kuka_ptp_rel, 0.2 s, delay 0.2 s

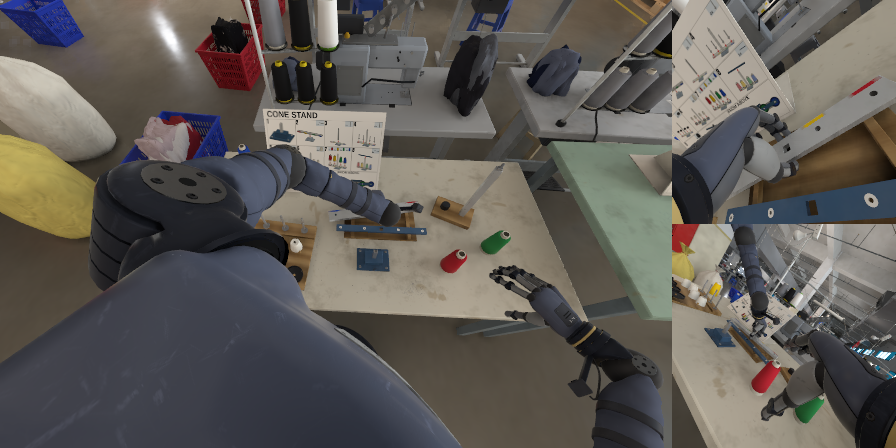R joints 14 28 -15 76 105 -71 -88, 495 -153 166, 11 59 -80, 20 78 60, 96, tips 15 -12 123, 21 106 124, 4 106 125, -13 107 122, -28 104 102. L joints 47 32 -92 74 14 -76 122, 548 285 33, 8 11 -99, -62 -78 -14, 38, tips 15 -18 125, 24 -71 126, 6 -71 126, -10 -40 67, -21 -39 59. Torso joints 824. Base. Head 44 60. Camera 98 46 778, 36 35 -87, 70 -72 0

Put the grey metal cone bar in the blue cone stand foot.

R: PTP_REL {A1 -0.02, A2 0.00, A3 -0.01, A4 0.05, A5 -0.02, A6 0.03, A7 0.03}
L: PTP_REL {A1 0.17, A2 0.41, A3 0.16, A4 0.93, A5 0.09, A6 -0.55, A7 -0.15}
L: GRIP(21.1)
L: SET_thumb({thumb_x 0.1, thumb_y -8.2, thumb_z -2.5})
L: SET_index({index_x 0.0, index_y 2.7, index_z -1.1})
L: SET_middle({middle_x 0.0, middle_y 2.6, middle_z -1.1})
L: SET_ring({ring_x 0.0, ring_y 0.0, ring_z -1.0})
L: SET_little({little_x 1.0, little_y 1.0, little_z -2.0})
